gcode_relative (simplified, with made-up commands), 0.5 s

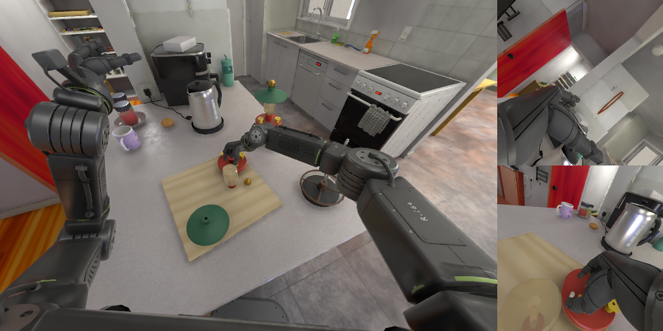R 595 106 1003, -23 28 -93, 71 70 4, 25, tips 13 14 105, 13 65 106, 6 37 62, -8 33 56, -18 33 50. L 518 286 1395, 91 -37 17, -36 -93 -12, 81, tips 13 10 103, 18 -89 104, 3 -89 105, -11 -90 102, -24 -88 86. Base. Camera 141 -1 1485, 67 4 -74, 6 -100 0

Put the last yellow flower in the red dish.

T1 G91 G1 X13.0 Y-17.3 Z2.1 A0.0 B0.0 C0.0 S24.4
